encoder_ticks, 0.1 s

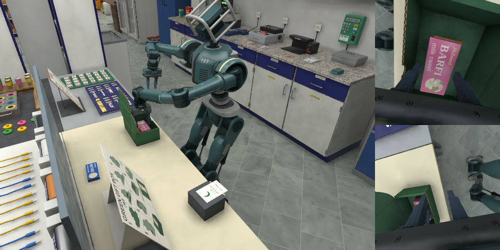R joints 91 63 -82 135 -91 93 -18, 345 -213 216, 15 2 -99, -99 0 -15, 40. L joints 80 1 -95 68 -97 81 -23, 482 -58 67, 0 -1 -100, 100 -1 0, 66. Torso joints 426. Base. Camera 885 1241 906, -41 -74 -54, -87 49 -1
3088,2765,1117,3589,1017,3102,1846,40,2955,2054,964,2818,943,2967,1792,66,426,0,0,2048

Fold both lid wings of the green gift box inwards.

3072,2733,1140,3409,1073,3079,1703,40,3002,2079,994,2863,973,3007,1799,63,426,0,0,2048
